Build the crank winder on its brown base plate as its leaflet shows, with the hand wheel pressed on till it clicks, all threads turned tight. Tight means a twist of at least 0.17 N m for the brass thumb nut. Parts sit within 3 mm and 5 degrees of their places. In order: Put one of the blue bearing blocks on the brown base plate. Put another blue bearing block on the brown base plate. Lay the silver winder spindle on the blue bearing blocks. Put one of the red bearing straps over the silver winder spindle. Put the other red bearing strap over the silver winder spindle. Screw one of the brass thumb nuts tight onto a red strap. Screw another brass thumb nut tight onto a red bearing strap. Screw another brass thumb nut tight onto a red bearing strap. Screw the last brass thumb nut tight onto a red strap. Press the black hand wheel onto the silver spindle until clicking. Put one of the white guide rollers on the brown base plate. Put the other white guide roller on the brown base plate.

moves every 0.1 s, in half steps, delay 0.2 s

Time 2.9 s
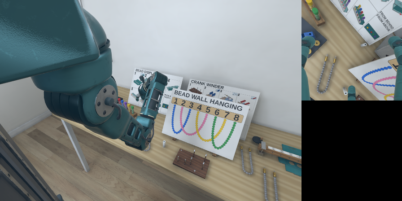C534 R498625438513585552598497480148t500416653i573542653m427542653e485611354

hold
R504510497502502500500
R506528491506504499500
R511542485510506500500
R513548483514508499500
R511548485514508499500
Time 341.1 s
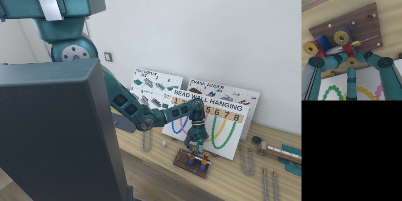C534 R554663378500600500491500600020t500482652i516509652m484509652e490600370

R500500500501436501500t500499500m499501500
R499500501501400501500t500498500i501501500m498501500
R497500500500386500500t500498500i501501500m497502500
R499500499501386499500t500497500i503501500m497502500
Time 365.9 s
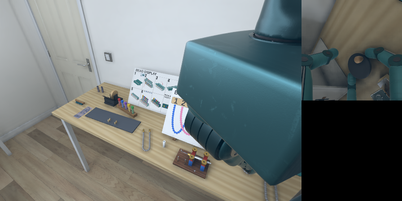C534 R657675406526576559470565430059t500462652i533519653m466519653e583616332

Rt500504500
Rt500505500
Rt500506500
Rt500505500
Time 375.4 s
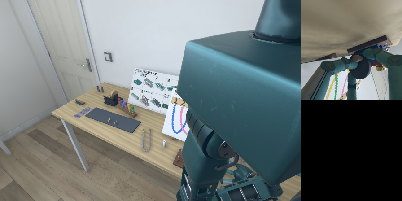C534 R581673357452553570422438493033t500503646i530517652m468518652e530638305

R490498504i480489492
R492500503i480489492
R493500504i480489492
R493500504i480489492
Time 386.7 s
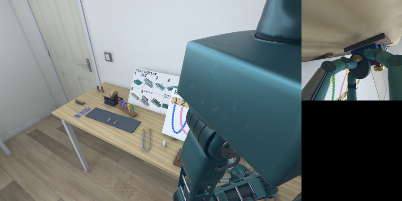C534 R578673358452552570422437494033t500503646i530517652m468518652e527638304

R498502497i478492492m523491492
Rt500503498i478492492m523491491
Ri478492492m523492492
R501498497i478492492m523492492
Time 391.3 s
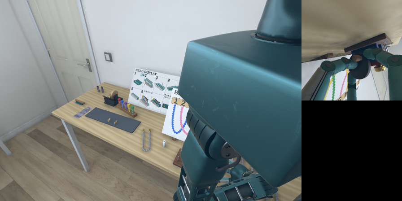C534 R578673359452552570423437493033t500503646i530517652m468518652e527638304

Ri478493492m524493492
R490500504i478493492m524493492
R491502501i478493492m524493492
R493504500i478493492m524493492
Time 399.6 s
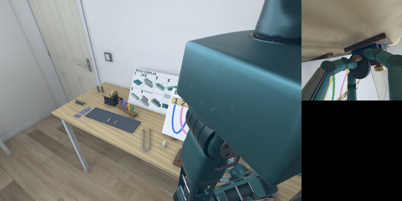C534 R578673359452552570422437493033t500503646i530517652m468518652e527638304

R488500507i477493492m524495492
R485500507i477493492m524495492
R497500499500500500500i477493492m524495492
Ri477493492m524495492
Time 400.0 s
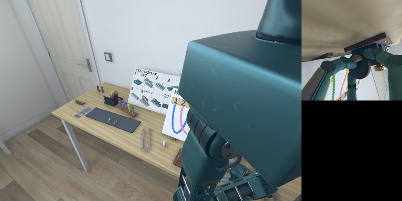C534 R578673359452552570422437494032t500502646i530517652m468518652e527638304

Rt501502500i477493492m524495492
Ri477493492m524495492
Rt501502499i477493491m524495492
Rt501502499i477493492m524495492
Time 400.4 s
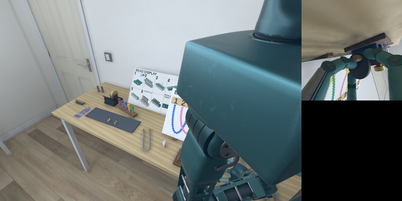C534 R578673359452553570422438494033t500502646i530517652m468518652e527638304

Ri477493492m524495492
R495500503i477493492m524495492
Rt501502499i477493492m524495492
Rt501502499i477493492m524495492
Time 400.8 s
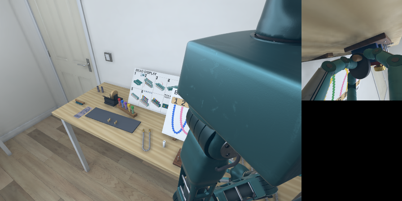C534 R578673359452553570422438494033t500503646i530517652m468518652e527638304

Rt501501499i477493492m524495492
R496502500t501501499i477493492m524495492
Rt501501499i477493492m524495492
R497498499t501501500i477493492m524495492
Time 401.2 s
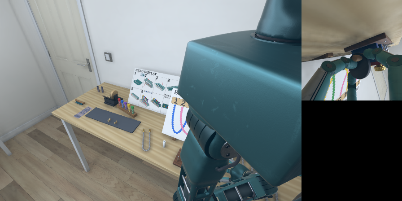C534 R578673359452553570422438494033t500503646i530517652m468518652e527638304

R500496500t501501500i477493492m524495492
R498502501t501501500i477493492m524495492
R495504503t501501499i477493491m525495492
Rt501501499i477493491m525495492
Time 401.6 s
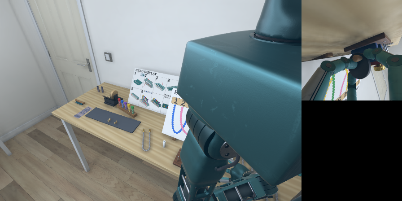C534 R578672358452552570422437494033t500503646i530517652m468518652e527638304

R494500501t501501500i477493492m525495492
R492502503t501501500i477493492m525495492
R493500504t501501500i477493492m525495492
R498498504t501501499i477493492m525495492
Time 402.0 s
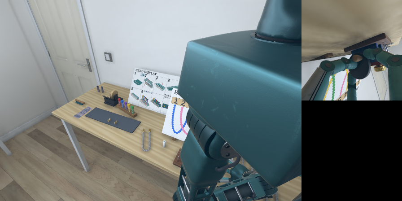C534 R578673359452552570422437494033t500503645i530517652m468518652e527638304

R496500500t501502499i477493492m524495492
R494502502t501502499i477493492m525495492
R492502503t501502500i477493492m525495492
Rt501502499i477493492m525495492
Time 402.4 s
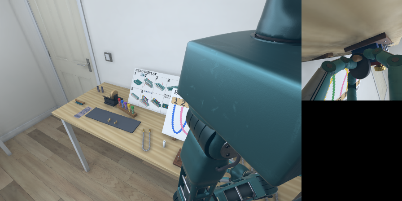C534 R578673359452552570422437494033t500502646i530517652m468518652e527638304

R490502504t501502499i477493492m525495492
R492500503t501502499i477493492m525495492
R495500503t501502499i477493492m525495492
R495502503t501502499i477493492m525495492
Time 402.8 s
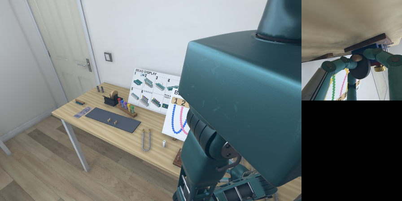C534 R578673359452553571422438494033t500503646i530517652m468518652e526638304

Rt501502499i477493492m525495492
Rt501502499i477493492m525495492
R493502504t501501499i477493492m525495492
Rt501501499i477493492m525495492
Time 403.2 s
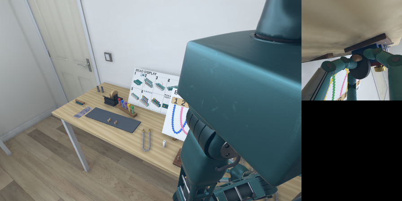C534 R578673359452552571422438494033t500503646i530517652m468518652e527638304

R492500503t501501499i477493492m525495492
R496502500t501501500i477493492m525495492
Rt501501500i477493492m525495492
R500500500t501501500i477493492m525495492
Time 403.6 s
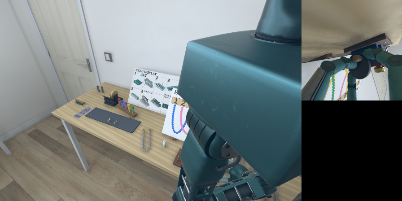C534 R577673359452552570422437494033t500503646i530517652m468518652e526638304

R497500502t501501500i477493492m525495492
R493500504t501501499i477493492m525496492
R490500504t501501499i477493492m525496492
R490500504t501501499i477493492m525496492
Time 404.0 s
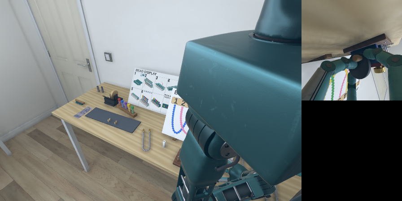C534 R577673359452552570422437494033t500503646i530517652m468518652e526638304

R490500504t501501500i477493492m525496492
R490500504t501501500i477493492m525496492
R489500505t501501500i477493492m525496492
Rt501502500i477493492m525496492
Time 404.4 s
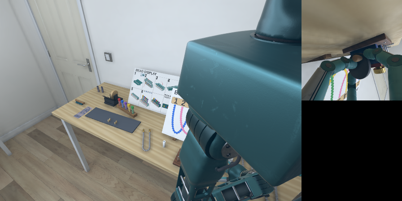C534 R576673360453553571422438494033t500502646i530517652m468518652e525638303

Rt501502500i477493492m525496492
Rt501502499i477493492m525496492
R490500504t501502499i477493492m525496492
R497500502500500500500t501502499i477493492m525496492
Rt501502500i477493492m525496492
Rt501502500i477493492m525496492
Rt501501499i477493492m525496492
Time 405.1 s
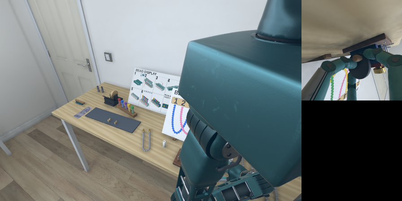C534 R576673360453553570422438494033t500502646i530517652m468518652e525638303

Rt501501499i477493492m525496492
Rt501501499i477493492m525496492
R494500501t501501500i477493492m525496492
R492500503t501501500i477493492m525496492
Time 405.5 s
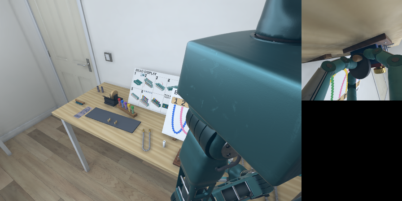C534 R576673360453553570422438494033t500503646i530517652m468518652e525638303

R490500504t501501500i477493492m525496492
R489500505t501502500i477493492m525496492
Rt501502500i477493492m525496492
R487500506t501501500i477493492m525496492
R485500507t501501499i477493492m525496492
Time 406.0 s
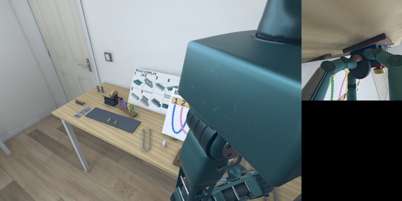C534 R576673360453553571422438494033t500503646i530517652m468518652e525637303

R497500502500500500500t501501499i477493492m525496492
Rt501502500i477493492m525496492
Rt501501500i477493492m525496492
Rt501501500i477493492m525496492
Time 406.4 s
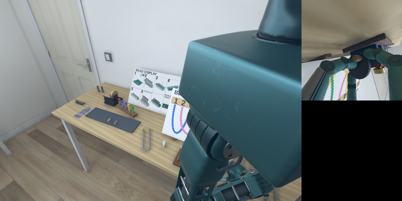C534 R576673360453553571422438495033t500502646i530517652m468518652e525637303

Rt501501500i477493492m525496492
Rt501501500i477493492m525496492
R496500500t501501500i477493492m525496492
R494500501501498502500t501501499i477493492m525496492
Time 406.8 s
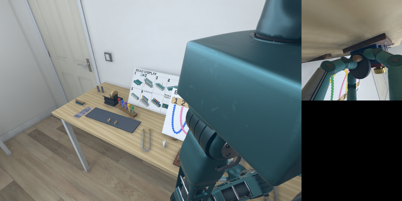C534 R576673360453553570421438495033t500503646i530517652m468518652e525637303

R494502501500498504500t501501499i477493492m525496492
R498502501t501502499i477493491m525496492
R502500499t501502500i477493492m525496492
R503500498t501501500i477493492m525496492
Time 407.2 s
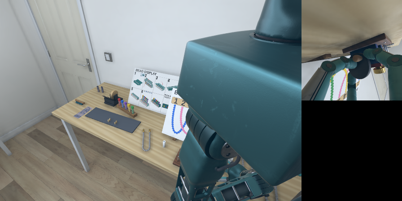C534 R576673360452553570422438494033t500502646i530517652m468518652e525638303

R505500497t501501500i477493492m525496492
R505500497t501501499i477493491m525496492
R505500497t501501499i477493491m525496492
Rt501501499i477493491m525496492
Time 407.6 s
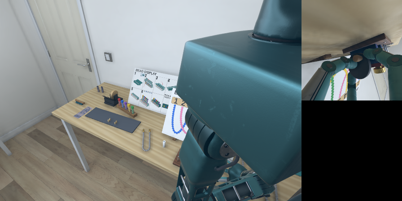C534 R576673359452552570423437494033t500503646i530518652m468518652e526638304

Rt501501500i477493492m525496492
Rt501501500i477493492m525496492
Rt501501500i477493492m525496492
Rt501501499i477493492m525496492
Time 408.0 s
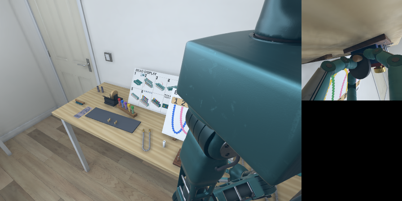C534 R577673359452552570423437494033t500503646i530517652m468518652e527638304

Rt501501499i477493492m525496492
Rt501501499i477493492m525496492
R505500497t501501500i477493492m525496492
R510500494t501501500i477493492m525496492
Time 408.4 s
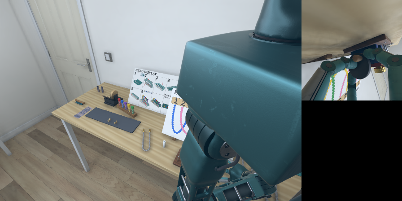C534 R577673359452552570423437494033t500503646i530517652m468518652e527638304

R514500491t501501500i477493492m525496492
R515500493t501501500i477493492m525496492
R513500494t501501500i477493492m525496492
R510500494t501501499i477493491m525496492
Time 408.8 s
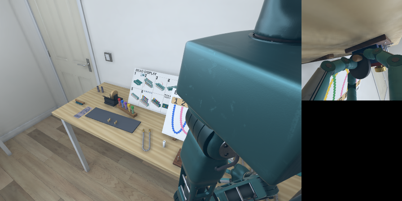C534 R579673358452552570423437494033t500503646i530517652m468518652e528638304

R507500496t501500499i477493492m525496492
R503498498t501501499i477493492m525496492
Rt501501500i477493492m525496492
Rt501501500i477493492m525496492
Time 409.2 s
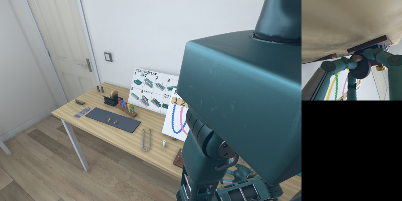C534 R581673357452552570423437494033t500503646i530517652m468518652e530638305

Rt501501499i477493492m525496492
R497498502500498500500t501501499i477493492m525496492
R492496503t501501499i477493492m525496492
R489498505499498498500t501501499i477493491m525496492
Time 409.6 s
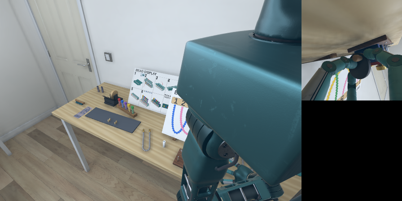C534 R581673357452552570423437494033t500503646i530517652m468518652e530638305

R490500506t501501499i477493491m525496492
R492500505t501501500i477493492m525495492
R493498504t501501500i477493492m525495492
R493500504t501501500i477493492m525495492
